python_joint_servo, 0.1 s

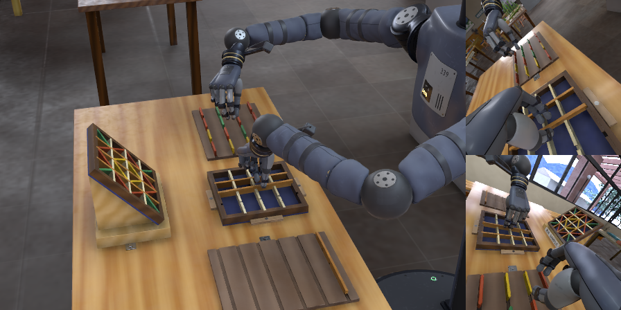R joints 51 68 -52 86 124 -60 -51, 541 -320 95, 0 34 -94, 57 77 28, 23, tips 15 28 124, 24 66 125, 6 67 125, -10 40 66, -22 39 59. L joints 72 19 -78 84 88 -61 -28, 524 -58 45, 0 1 -100, -6 100 1, 13, tips 15 -33 125, 24 -61 126, 7 -61 126, -10 -40 66, -22 -40 58. Torso joints 623. Base. Camera 832 1222 929, -16 -84 -53, -98 20 -3
right.servo_j([0.899, 1.187, -0.900, 1.499, 2.158, -1.055, -0.882])
right.gripper.move(0.023)
right.move_thumb(0.015, 0.028, 0.124)
right.move_index(0.024, 0.066, 0.125)
right.move_middle(0.006, 0.067, 0.125)
right.move_ring(-0.010, 0.040, 0.066)
right.move_little(-0.022, 0.039, 0.059)
left.servo_j([1.249, 0.328, -1.360, 1.468, 1.533, -1.060, -0.482])
left.gripper.move(0.013)
left.move_thumb(0.015, -0.033, 0.125)
left.move_index(0.024, -0.061, 0.126)
left.move_middle(0.007, -0.061, 0.126)
left.move_ring(-0.010, -0.040, 0.066)
left.move_little(-0.022, -0.040, 0.058)
torso.move(0.623)
base.move(0.000, 0.000, 0.000)

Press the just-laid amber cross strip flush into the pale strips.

right.servo_j([0.898, 1.186, -0.900, 1.497, 2.158, -1.056, -0.884])
right.gripper.move(0.024)
right.move_little(-0.021, 0.039, 0.060)
left.servo_j([1.250, 0.324, -1.359, 1.462, 1.535, -1.062, -0.484])
left.gripper.move(0.001)
left.move_thumb(0.015, -0.040, 0.125)
left.move_index(0.024, -0.055, 0.126)
left.move_middle(0.007, -0.055, 0.126)
left.move_ring(-0.010, -0.040, 0.065)
left.move_little(-0.021, -0.039, 0.060)
